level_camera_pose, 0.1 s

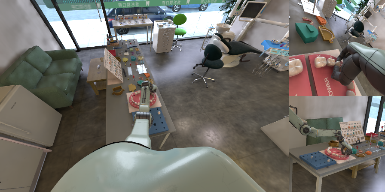R 66 830 697, -3 100 -1, 59 3 80, 4, tips 23 39 128, 25 70 130, 8 54 76, -13 52 67. Base. Head -35 52. Camera 836, 0 78 62, 100 0 0
R517708424497600499559503580004t500500500i500500500m500500500r500500500 B500500500 E500500

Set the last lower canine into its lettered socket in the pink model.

R517708424497600498560504580005i500501500
